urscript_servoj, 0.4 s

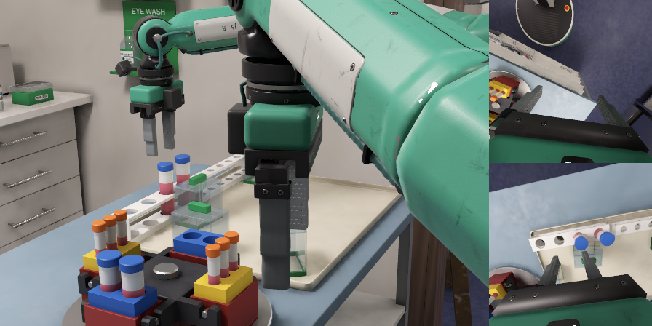R joints 103 41 -107 70 -78 85 44, 718 -350 1023, -1 0 -100, -30 -95 0, 46. L joints 107 75 -81 133 -69 105 -118, 379 327 1133, 0 0 -100, 0 100 0, 110. Torso joints 640. Base. Camera 306 843 1354, 20 -94 -28, -98 -20 -2
servoj([1.7900, 0.7189, -1.8740, 1.2200, -1.3561, 1.4855, 0.7689]) # right
rq_move(149) # right
servoj([1.8592, 1.3028, -1.4053, 2.3215, -1.2047, 1.8355, -2.0674]) # left
rq_move(0) # left
set_torso([0.640])
set_base([0.000, 0.000, 0.0000])

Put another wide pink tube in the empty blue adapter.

servoj([1.7814, 0.7376, -1.9032, 1.1761, -1.3515, 1.4621, 0.7034]) # right
servoj([1.8580, 1.3031, -1.4061, 2.3224, -1.2062, 1.8346, -2.0673]) # left
set_base([0.000, 0.000, -0.0002])
